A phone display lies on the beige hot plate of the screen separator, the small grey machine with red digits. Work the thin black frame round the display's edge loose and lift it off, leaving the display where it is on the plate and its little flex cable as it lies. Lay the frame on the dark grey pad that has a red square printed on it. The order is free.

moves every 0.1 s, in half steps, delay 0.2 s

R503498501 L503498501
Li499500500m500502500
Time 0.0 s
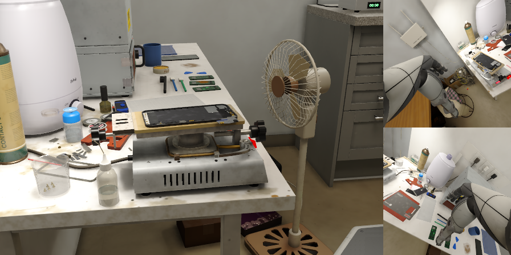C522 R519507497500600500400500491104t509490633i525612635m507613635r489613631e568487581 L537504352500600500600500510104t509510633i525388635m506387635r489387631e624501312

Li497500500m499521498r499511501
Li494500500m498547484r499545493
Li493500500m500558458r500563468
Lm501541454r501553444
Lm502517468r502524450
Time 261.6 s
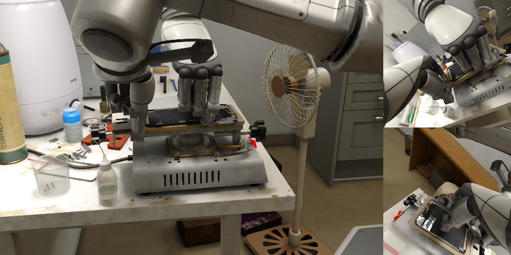C522 R504557390498600508523508403008t517534623i518570625m507547580r489543571e557501472 L480558383496598520518521404005t517465622i519435623m507453580r489456571e568522359

R509502509i502488495 Li498492505
hold
Ri502487495 Li498491505
Rt500500499i502487494
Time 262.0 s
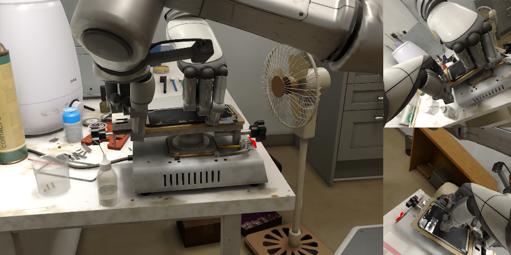C522 R506557390498600508523508403007t517535623i518570625m507547580r489543571e555501476 L480558383496598520518521404004t517465622i519436623m507453580r489456571e568522359

Ri502486494 Li498490506
R503500507
R502498505i503486493 Li497490506
Rt500500501i503486493 Li497489506
Ri503486493
R500500511 Li497489506
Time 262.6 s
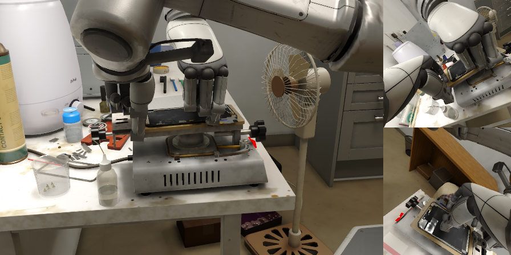C522 R506557390498600508523508403006t517535622i518568624m507547580r489543571e555501476 L480557383496598520518521404005t517465622i519435623m507453580r489456571e568522359

Ri502486494
R497502512
R494502511 Li497489505
R490502511
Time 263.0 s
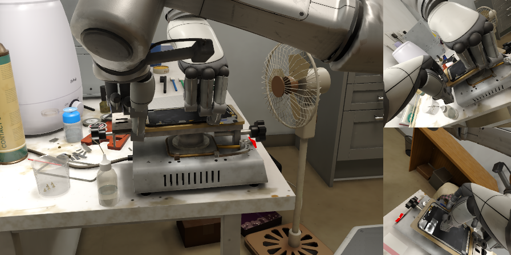C522 R506557390498600508523508403006t517535623i518567624m507547580r489543571e555501476 L480557383496598520518521404005t517465622i518434624m507453580r489456571e568522359

R487502510i503486493
R485500511i503485493
R486500513 Li498495504
Li499496504
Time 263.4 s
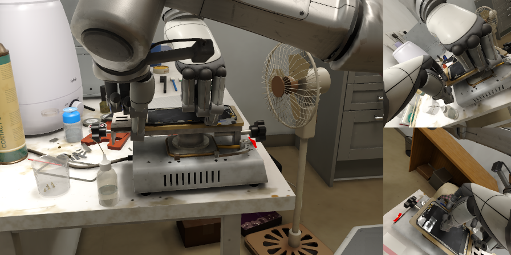C522 R505557389499600507524508403006t517535622i519568624m507547580r489543571e557501472 L480557383496598521518521404008t517465622i518429625m507453580r489456571e568521359

R493502514 Li499498503
R494502516 Li499499503
Ri502484493 Li499500502
Li499501502
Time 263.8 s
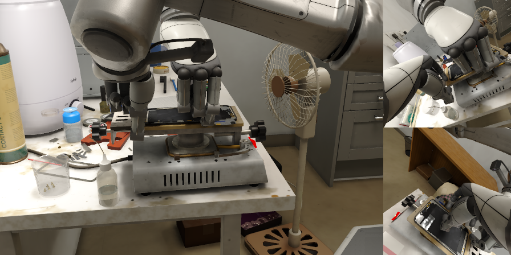C522 R504557389499600507523507403006t517535622i519568624m507547580r489543571e561501466 L480557384496598521518521404008t517465622i517429625m507453580r489456571e568521359

R500500511t500499500e497512503 Li500501502e496506506
R501498508i503484492e497526503 L503518503i500502502e499506507
R500492509e499524503 Le497504508
R500484511 Li499500502
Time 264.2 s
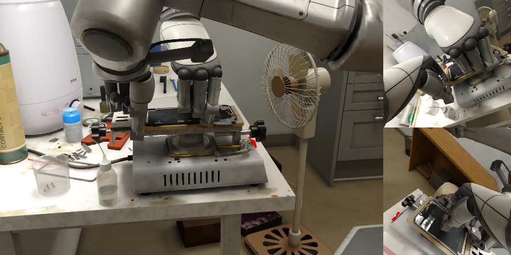C522 R504557389498600508523508403006t517535622i518566624m507547580r489543571e561501466 L480557384496598521518521404007t517465622i518431625m507453580r489456571e568521360

R500482509498506501500i501493497 Li499499502
R500488504498512501500t500501500i498510505 L504518500
R501494508499520503500i497513506
R508494507497528503500i498511504e465534573
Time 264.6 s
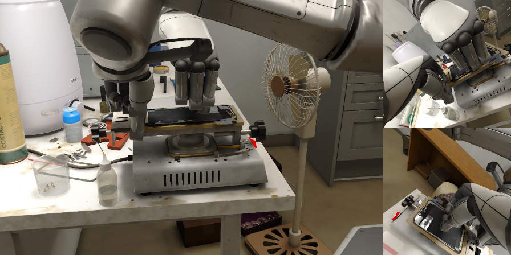C522 R503554390498600507520508402000t517534622i521554618m507547580r489543571e559505469 L480557384496598520518521404005t517465622i518434624m507453580r489456571e568522360

R510496508495534504500i499505502e469534573
R509496511493534503500e476528563
R509498509493534503500 Li499497503
R510498507495536502500
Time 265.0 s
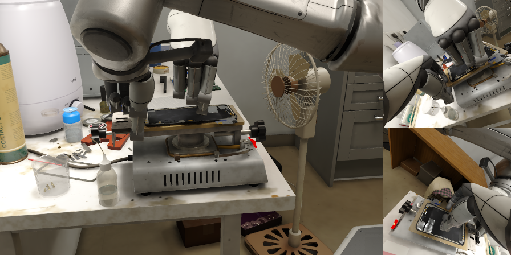C522 R504553391497600506499506400006t517535622i518567624m507547580r489543571e552511483 L480558384496598520518521404005t517465622i518435623m507453580r489456571e568522359

R511498506497536503500
R511498504495534504500 L504516500i499496504
R511498504495534504500
R511498504495534502500
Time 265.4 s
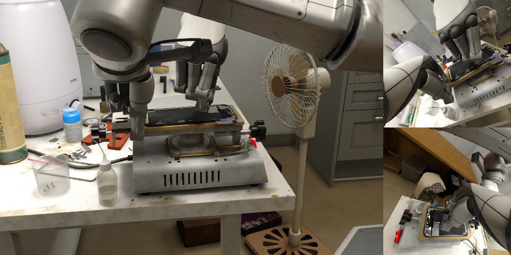C522 R506552392495600504473502404006t517535622i518567624m507547580r489543571e549516493 L480558384496598520518521404005t517465622i518434623m507453580r489456571e568522360

R511498504495534504500 Li498496504
R511500504495536504500
R512500503495536504500
R512500503495534504500 Li498495504
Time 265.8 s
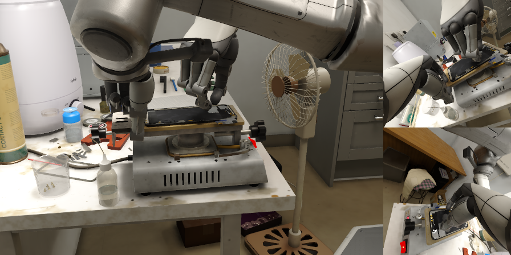C522 R508552392493600501449498414006t517535622i518567624m507547580r489543571e549520497 L480557384496598520518521404005t517465622i518434623m507453580r489456571e568522360

R511500504497534503500
R510500502497534503500
R512500501495534504500
R512502501495534504500e507508481
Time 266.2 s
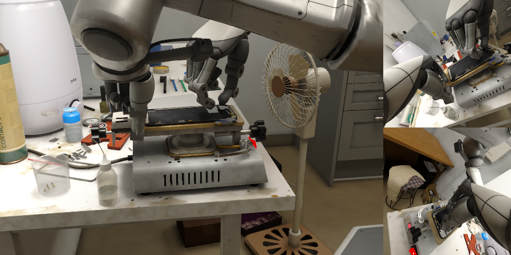C522 R510552393490600500428493430006t517535622i518567624m507547580r489543571e550523496 L480557384496598520518521404006t517465622i518433624m507453580r489456571e568521360

R512502501497536503500e508504479
R512500501497536503500
R511500500495534504500
R511502500495534504500
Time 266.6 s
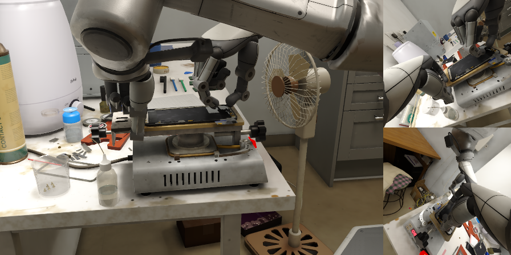C522 R513552393488599500413489452006t517535622i518567624m507547580r489543571e551525492 L480557384496598520518521404006t517465622i518433624m507453580r489456571e568521360

R511504500497534503500
R511504500498534505500
R511504500498534505500e513494466 Li499497503
R510504498497534503500e509480467
